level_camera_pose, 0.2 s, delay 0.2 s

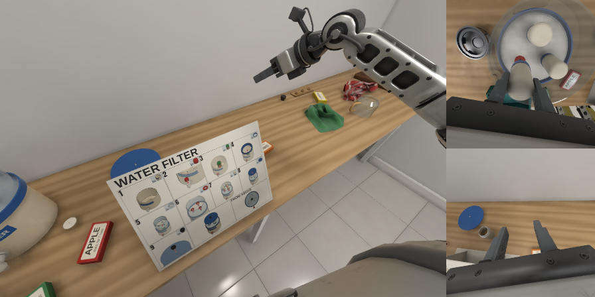R 122 213 506, -55 65 52, 69 0 73, 47. L -686 292 148, 0 100 0, 96 0 27, 41. Base. Camera 577, 0 73 69, 100 0 0
R531553377445565552569500573047 L329573287500600500596500527041 B500500500

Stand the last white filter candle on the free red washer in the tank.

L328577287500600500596500527031
